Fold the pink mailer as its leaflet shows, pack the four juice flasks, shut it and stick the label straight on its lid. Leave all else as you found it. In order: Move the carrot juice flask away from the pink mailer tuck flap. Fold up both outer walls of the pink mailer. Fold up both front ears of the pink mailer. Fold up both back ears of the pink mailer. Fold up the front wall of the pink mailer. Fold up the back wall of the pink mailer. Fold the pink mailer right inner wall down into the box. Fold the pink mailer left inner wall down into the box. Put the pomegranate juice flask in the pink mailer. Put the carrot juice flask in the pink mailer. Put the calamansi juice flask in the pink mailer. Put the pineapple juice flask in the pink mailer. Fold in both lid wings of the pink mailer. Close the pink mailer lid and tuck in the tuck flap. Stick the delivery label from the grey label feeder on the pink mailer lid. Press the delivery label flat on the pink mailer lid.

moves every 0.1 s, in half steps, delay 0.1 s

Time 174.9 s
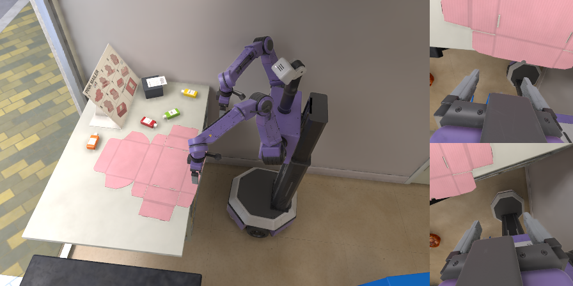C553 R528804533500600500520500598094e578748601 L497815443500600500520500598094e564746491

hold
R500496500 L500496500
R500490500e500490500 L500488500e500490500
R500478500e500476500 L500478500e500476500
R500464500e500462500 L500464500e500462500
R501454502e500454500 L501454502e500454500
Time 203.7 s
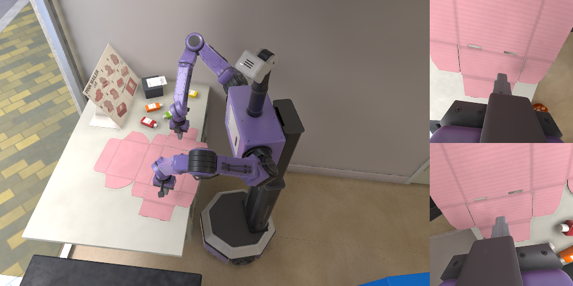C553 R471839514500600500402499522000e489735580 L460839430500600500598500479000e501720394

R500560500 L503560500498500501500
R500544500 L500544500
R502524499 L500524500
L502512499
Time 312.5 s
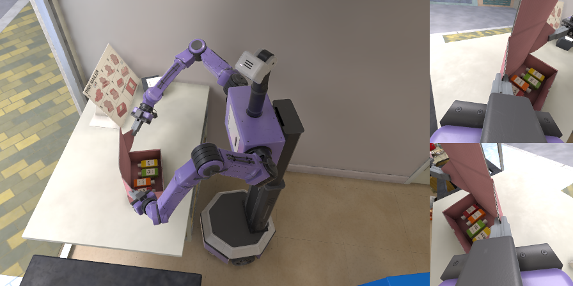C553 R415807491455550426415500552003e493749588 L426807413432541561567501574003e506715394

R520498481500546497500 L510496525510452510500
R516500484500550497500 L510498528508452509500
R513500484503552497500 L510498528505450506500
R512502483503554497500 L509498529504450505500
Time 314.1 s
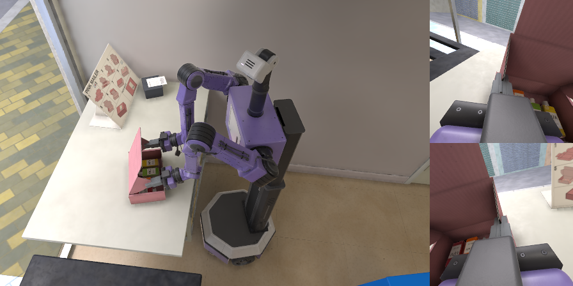C553 R431816482402519492492504600003e486720502 L440816426404521480479498598003e499720421

R508542501500494510500e479556484 L510538500e477544491
R502524499 L503522500503504497500e490518485
R499516496 Le498502481
L497508500503502495500
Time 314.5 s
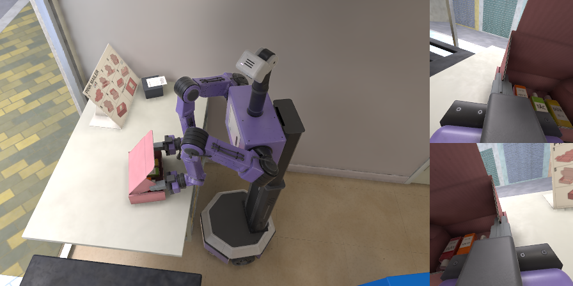C553 R434821483401509489489504599003e483732495 L442822427403515482481497598003e494730424

hold
R496510495501500494505
hold
hold
R496508495502500493490 L494504499502502496490
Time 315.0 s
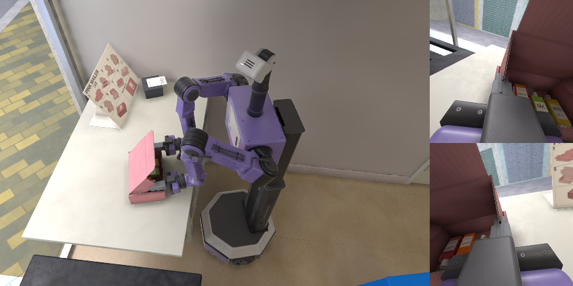C553 R434821483401509489489504599002e483733496 L443822427403516482481497598003e494731423

hold
L500504500e499498486
L508504501502500496524e498498481
L534498506e498498476
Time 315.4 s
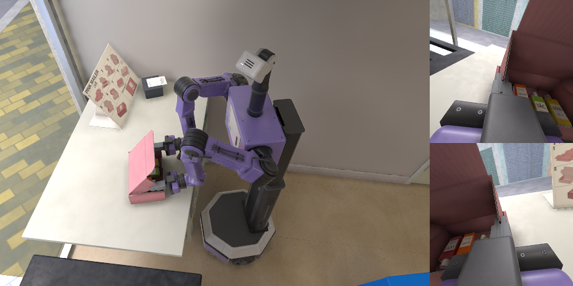C553 R434821483401510489489504599002e483732496 L443822426403516482481497598002e494730422

L559494508e498498473
L575488506503496497500e498498473
L575484490504490499500e498496473
L552488457504478499500
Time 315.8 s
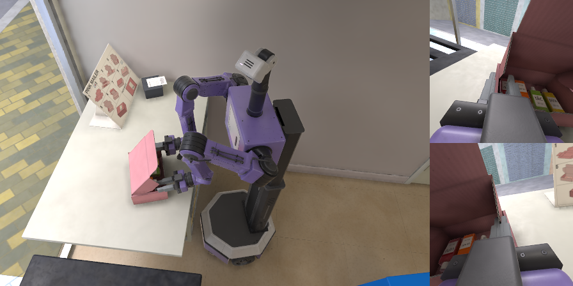C553 R434821483401511488488505599002e483732496 L453820427404517480479497598026e493730419

L529490429503466497500
L499478420511458494500
L475462429520456486500
L460440445533458480500
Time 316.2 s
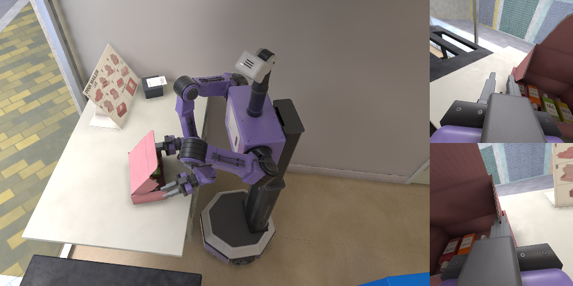C553 R434821483401511488488505599002e483732496 L457817416410521461459494591026e494729412

R497506497503502497500 L460422461542460476500
L473408480549460475500e589466344
L489402496551460474500
L493400504552458472500
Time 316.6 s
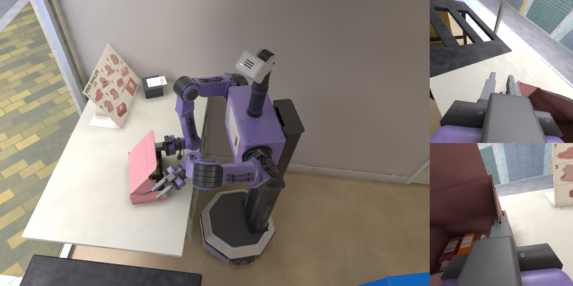C553 R434822483401511488488505599002e483732496 L452803409427545448435481574026e505720383

L488400510554458471500
L475412520555456470500
L464430535554456468500
R496506498 L452458555554456468500
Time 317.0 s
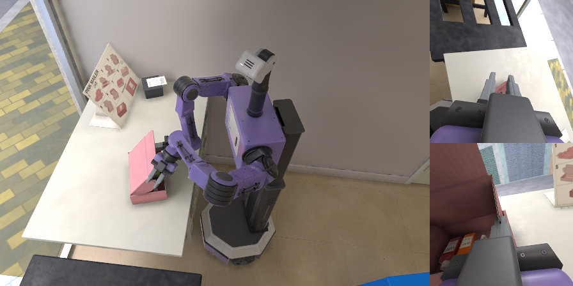C553 R434822483401511488488505599002e483732496 L449786412452574452415474546026e516719370

L442480574553456469540
L438494585554456471540
L436500589554456471540
L443504591554458471516
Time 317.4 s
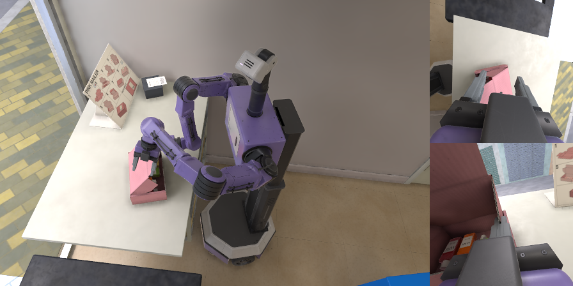C553 R434822483401511488488505599002e483732496 L439781425479593471402482513066e508723377

L447510593551460474500
L459518601537470479500
L469524604525478487500
L480526592
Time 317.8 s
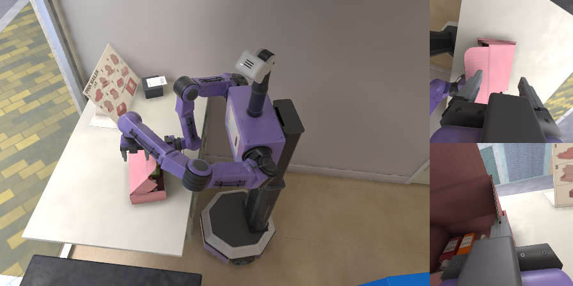C553 R434822483401511488488504599002e483732496 L431783442499600496401498487081e497731389

L488522567
L494514536500500500500
L496506514
hold
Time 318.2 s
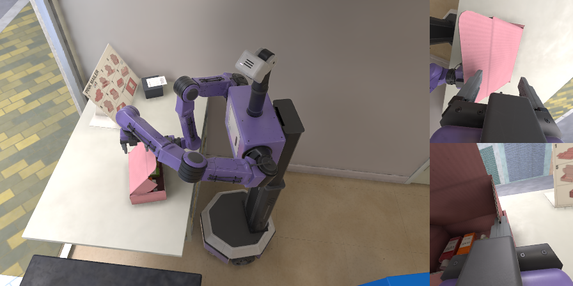C553 R434822483401511488488504599002e483732496 L429786453501600500401501484081e493735399

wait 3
L497502500
hold
L496502498
L497502500
hold
hold
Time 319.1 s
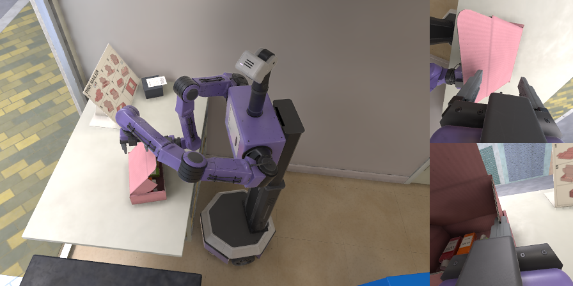C553 R434822483401511488488504599002e483732496 L429786453501600500401501484081e492735400

L504506502500498500500
L511512504
L522524505501496502500
L529536507
L532546507e499524470
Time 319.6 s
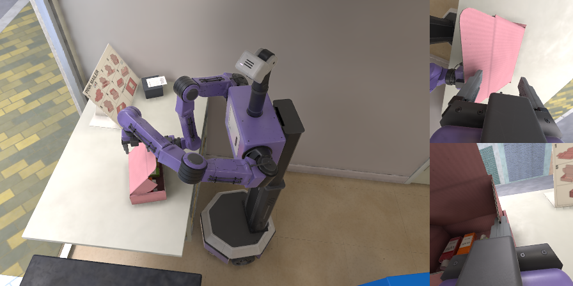C553 R434822483401511488488504599002e483732496 L431788454500600500401500483081e493735398

L529550507500498500500e498526476
L522558505e496532480
L517562504500500497500
L505562503501500492500
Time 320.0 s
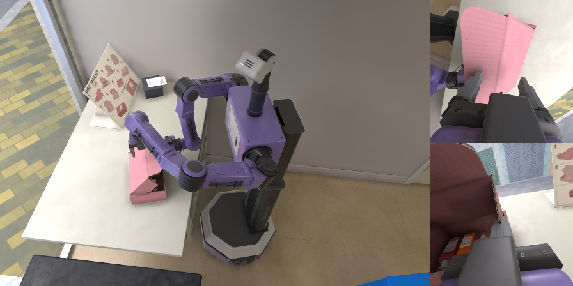C553 R434822483401510488488505599002e483733495 L436795455500600500402500482080e493739393

L498556501503500485500
L496550501503500479500
L496542501505500478496
L496532501503500487500
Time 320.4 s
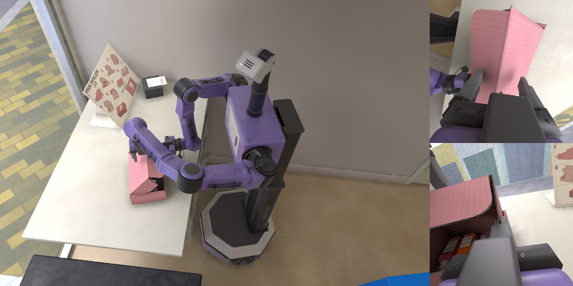C553 R434822483401509488488505599002e483733495 L436804455508600502402508482080e491744395

L493520501501500502486
L490512498499500511500
L490508498499500514480
L490508498497500513500
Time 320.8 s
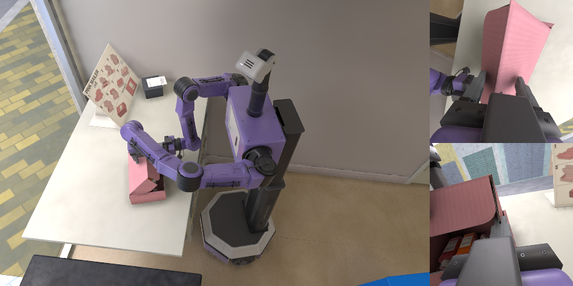C553 R434822483401510488489505599002e483733496 L436807455512599503402512482067e490747396

L494504499
hold
L494506499498500501496
hold
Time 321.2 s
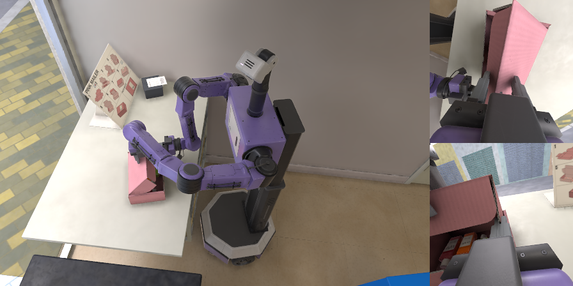C553 R433822483401510488489504599002e483733496 L435808455507600502402507482049e491746395

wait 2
R502504499
R508504501
R523502502502500496524e496496508
R549498506e493496514 L496508501499498506500
R570492512e491498515 L498510501499498508500
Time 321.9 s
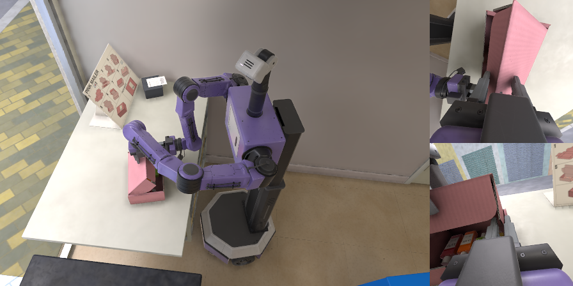C553 R436822483401511489489504599026e483733496 L435808455507600501402507482049e490746395

R566490526500508500500e490502513 L506520501497500518500
R550492544500516500500e486506517 L511528501495500528500
R522496570500528500500e475508536 L517536502492502535500
R497496591500534500500e473506549 L521540503492502535500
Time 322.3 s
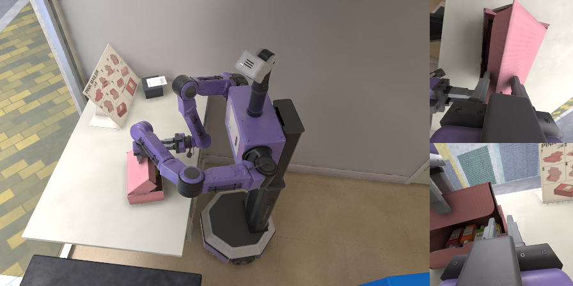C553 R447820489401512494495504600026e481733499 L436811455493600499402493481047e491746391

R473498605493532501500 L518540503492502535500
R459498614481524502500 L518540503492502535500
R452502618460516505500 L515540503494502534500
R452506620444510507508 L515540503494502534500
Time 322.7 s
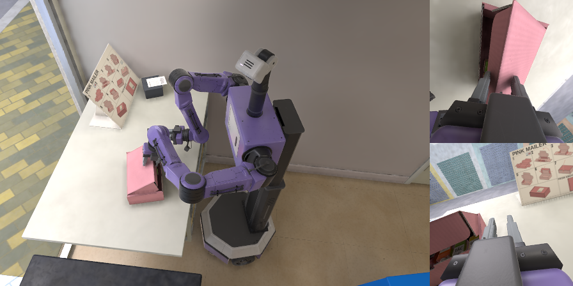C553 R441820510401512512513515598026e475733513 L440818456468595494407467483047e493747385

R463510622432506509500 L513538503496500529500
R475512624428506510500e479514600 L513534503495500522500
R492512626428506510500e485518598 L513526503499500506497
R506512627428506510500e491524596 L513518503501502489508
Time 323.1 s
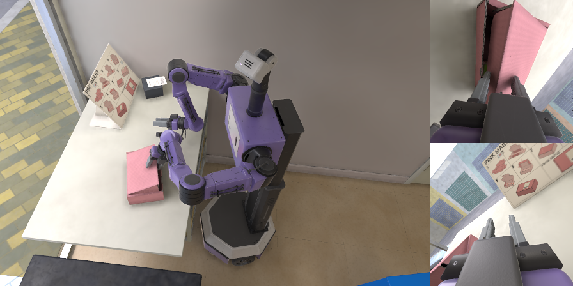C553 R436821529401510511515550585034e472734526 L442823456454588492413453484048e493748385

R524512626431506511500 L514512501503502472500
R537512623431506511500 L515508503505500462510
R544512622434506511500 L518510503508500460503
R544512622434504511500 L518512503507500461500
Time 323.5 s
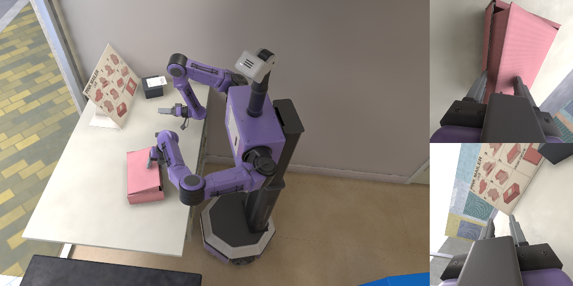C553 R441824552401508510513583555034e470738542 L445825456468595494407467483059e493750385

R538510624432504509500 L517516502506500466506
R531510625432506509500 L515518503504500471515
R523512631440506508500 L513520503503500479500
R516514635454504507500 L510520502503500485506
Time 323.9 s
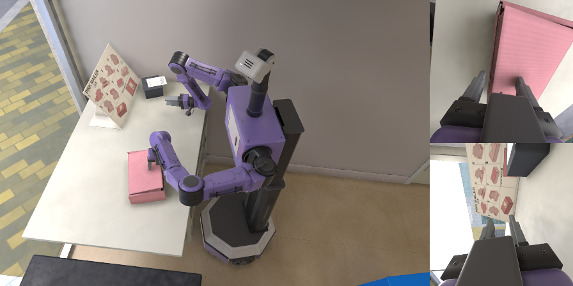C553 R448825574401506510508598516034e471744554 L447827457487599498402487483067e493752386

R511514642473502505500 L510522502502500490500
R508512644 L506522501502500493504
R508512641 L506520501
R506512633500502500500
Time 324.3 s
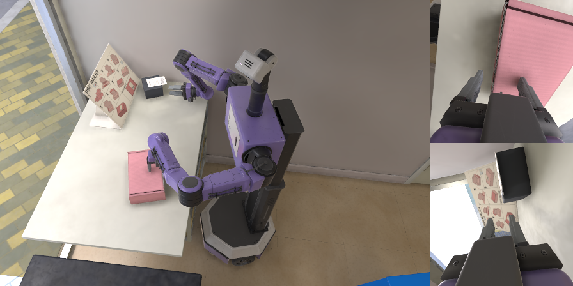C553 R450828600401505510505600499034e475750567 L449831457492600499402492483078e492755386

R503512601 L503490500
R498510567 L502468499
R494508531 L492444496500500497500
R490508510 L481434493500500497503
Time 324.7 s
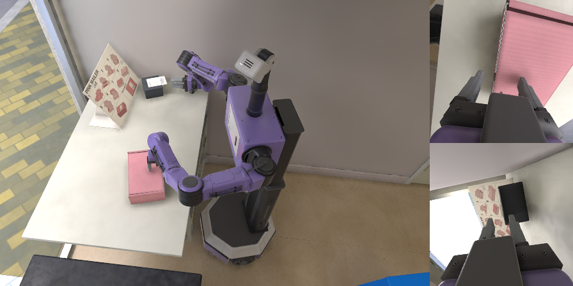C553 R450830617401505510505600499034e479756574 L449828457493600499402493482077e492754386

L465434490500500497500
R494504499 L450440487501500494500
L442442486501500494500
R497502500 L438444484502500493500
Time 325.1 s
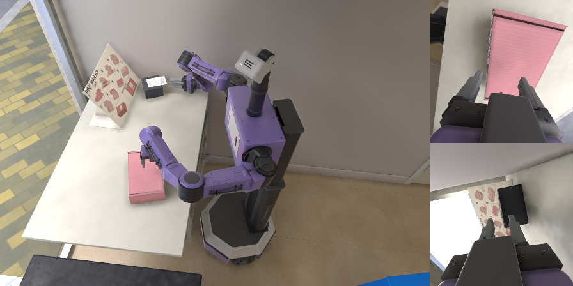C553 R449831618401505511505600499034e480757575 L442817455496600499402496482080e492749387

L439446483501500494500
L443450482501500494500
L457464486
L470480491
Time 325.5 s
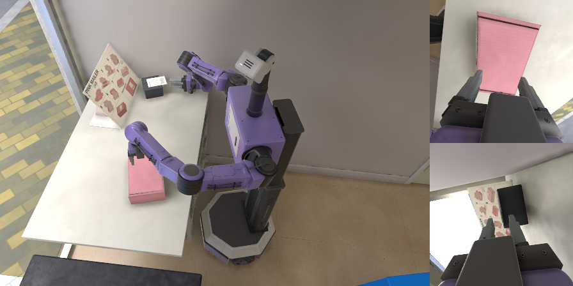C553 R449831618401505511505600499034e480757575 L432807453500600500402500482080e491745393

L485498497500500500500
L493506498
L499510498
L500510497500500500500
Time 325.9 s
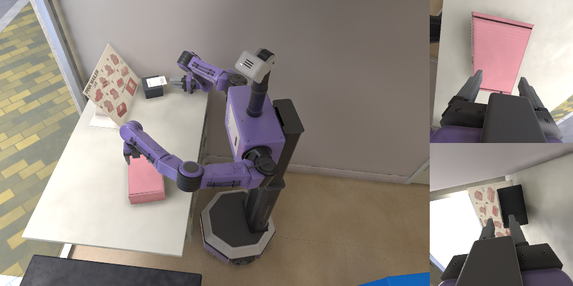C553 R449831618401505511505600499034e480757575 L429807452500600500402500482080e491745395

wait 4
L500500500
L501500502
hold
L503498500
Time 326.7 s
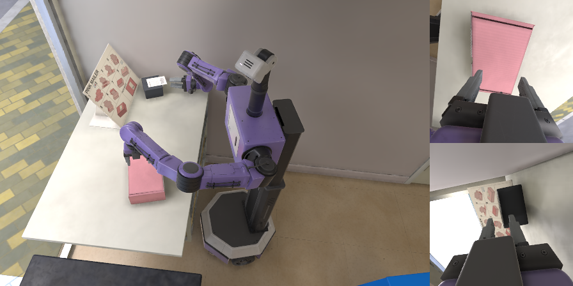C553 R449831618401505511505600500034e480757575 L429808452500600500402500482080e491745395

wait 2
L500500500
hold
R497500500
R490500500
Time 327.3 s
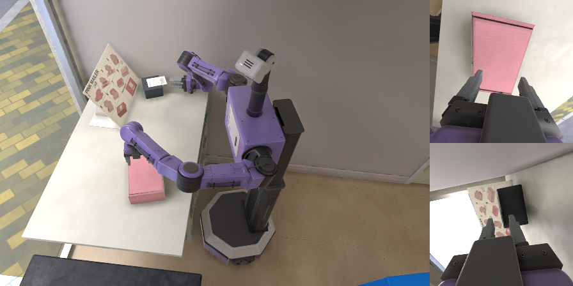C553 R449831618401505511505600500034e480757575 L429807452500600500402500482080e491745395

R478498502
R464498504
R457498504
R460500505
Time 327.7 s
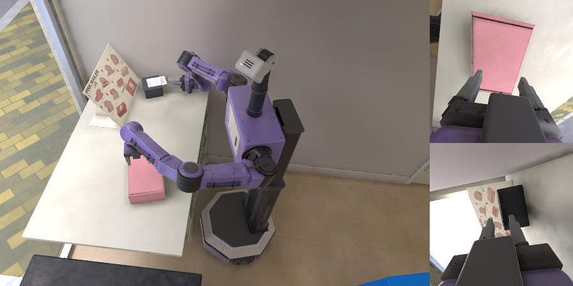C553 R446831618401505511505600500034e479757574 L429807452500600500402500482080e491745395

R470500504500500500496
R481500502
R490500500
hold
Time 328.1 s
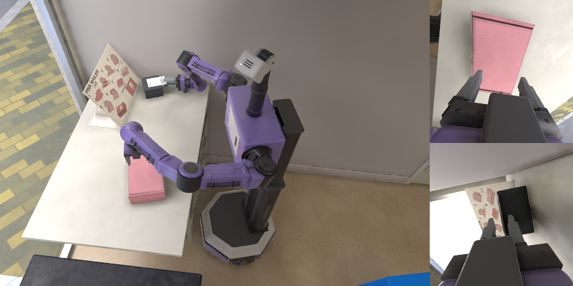C553 R439831619401505511505600499030e479756574 L429807452500600500402500482080e491745395

hold
hold
R502500499500500500470
hold
hold
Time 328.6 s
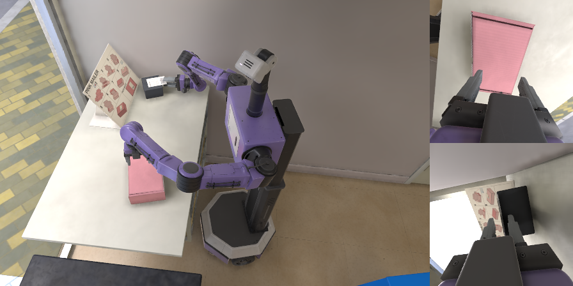C553 R439831619401505511505600499022e479756573 L429807452500600500402500482080e491745395

hold
R500498500
R503494500
R503486500
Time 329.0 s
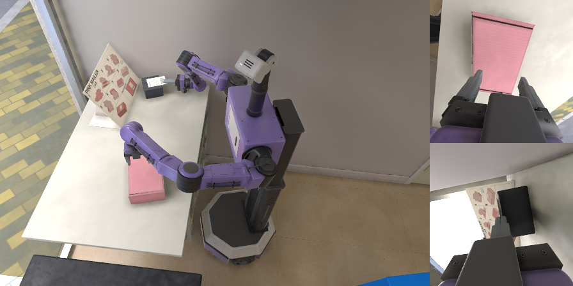C553 R439831619401505511505600500000e479756573 L429807452500600500402500482080e491745395

R504478499
R506472501
R507472499
R507464499
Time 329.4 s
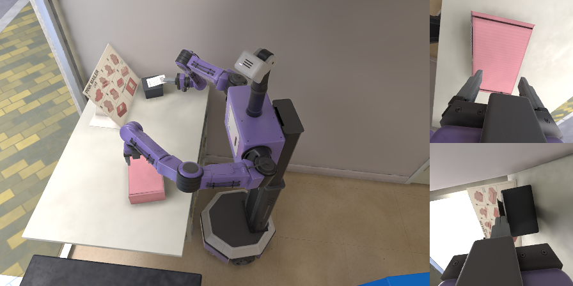C553 R439828619401505511505600500000e478753572 L429808452500600500402500482080e491745395

R507452499
R506448501
R504456499500500500500
R503470497
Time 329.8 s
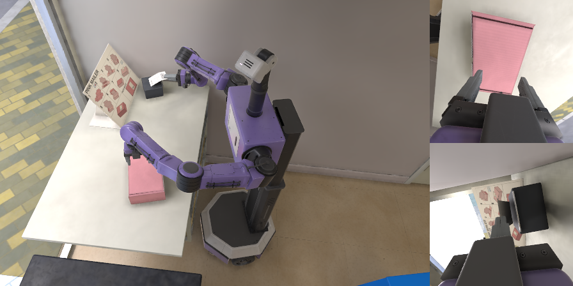C553 R441819619401505511505600499000e478746569 L429807452500600500402500482080e491745395

R502482499
hold
hold
hold
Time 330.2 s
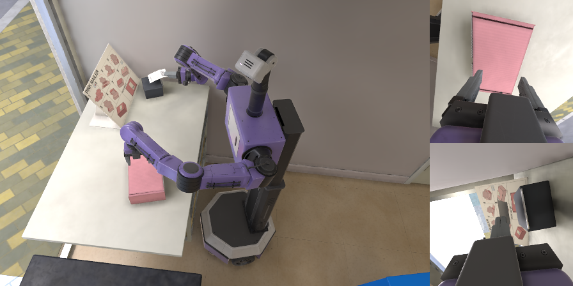C553 R441816619401505511505600499000e477745568 L429807452500600500402500482080e491745395

R500498482
R501498460e488488473
R500498422500502500500
R499498392
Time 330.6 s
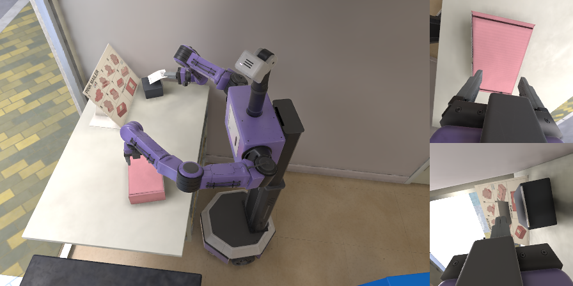C553 R441816616401505511505600499000e477744567 L429807452500600500402500482080e491745395

R499496371502504499500
R500496365
R499496364500502500500
R493496363500502500500
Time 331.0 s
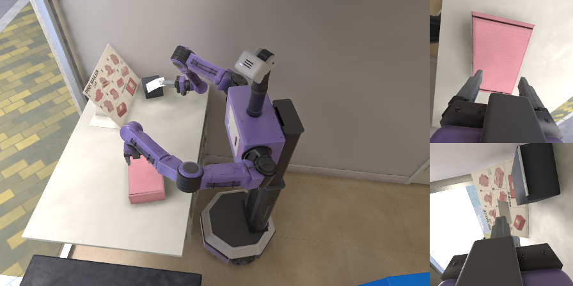C553 R441816595401506513506600500000e474737557 L429807452500600500402500482080e491745395

R480496366500502500500
R467496369
R460496370501502502500
R461498368
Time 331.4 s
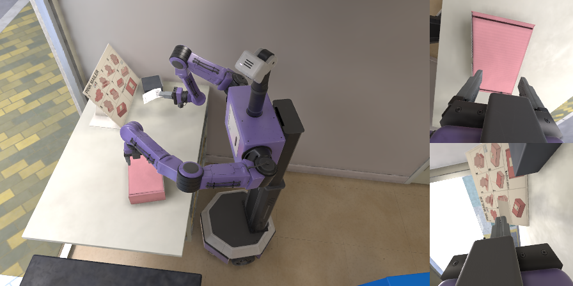C553 R438815571401506515506600500000e474731549 L429807452500600500402500482080e491745395

R468496368502502499500
R480496366
R495496369500502497500
R509498373500502500500
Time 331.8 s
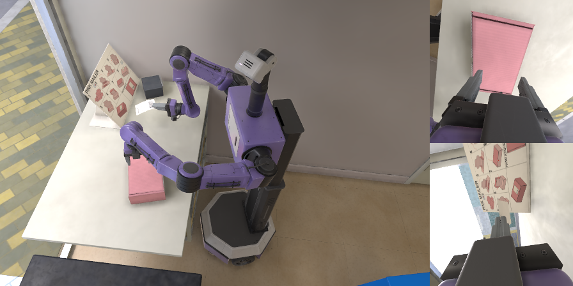C553 R431815548402506517506600501000e474728543 L429807452500600500402500482080e491745395

R523500374500502500500
R534500375500502500500
R540500373500502500500
R540500373500502500500
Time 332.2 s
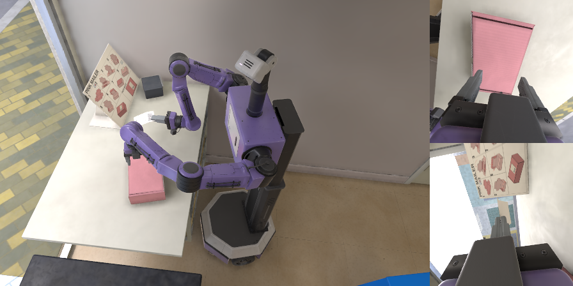C553 R434814525402506519506600500000e473730531 L429807452500600500402500482080e491745395

R529500369500502500500
R515500368502504499500
R506500366
R500500365500502500500
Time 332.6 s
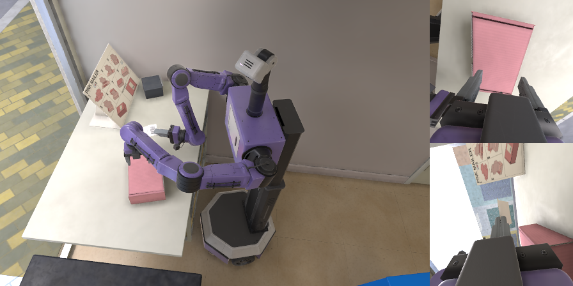C553 R440814501402506521506600501000e473734516 L429807452500600500402500482080e491745395

R499500364500502500500
R499500364500502500500
R503500368500502500500
R506502376500502500500
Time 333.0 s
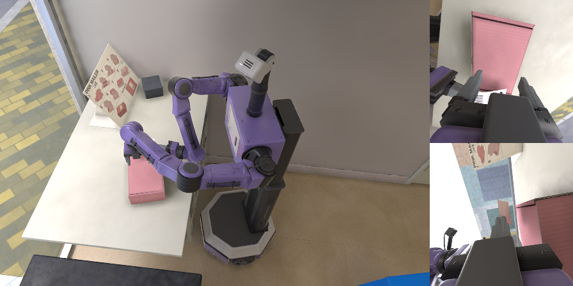C553 R439815474403506523507600501000e477741500 L429807452500600500402500482080e491745395

R506504404
R505506437
R501508470
R500508490
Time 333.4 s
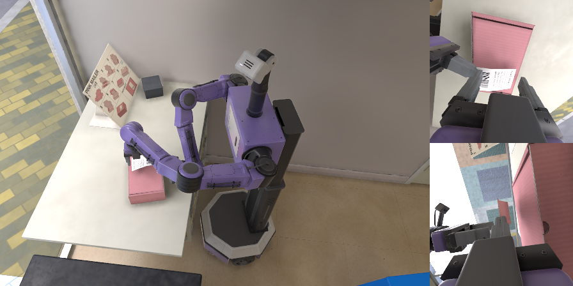C553 R440815458403506525507600501000e480745493 L429807452500600500402500482080e491745395

R499508498
R498506501
hold
hold
